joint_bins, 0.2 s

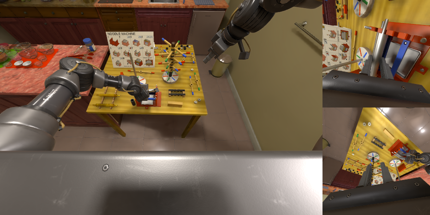R joints 118 39 -105 111 -68 5 118, 568 -221 431, 35 18 -92, -70 71 -12, 26. L joints 77 14 -121 85 -34 -51 -122, 640 112 100, 70 -1 -72, -72 3 -70, 23. Torso joints 934. Base. Head 0 60. Camera 117 1 753, 50 0 -87, 0 -100 0

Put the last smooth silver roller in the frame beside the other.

128 128 128 128 128 128 129 60 127 128 125 126 135 129 126 0 128 128 128 128 128 128
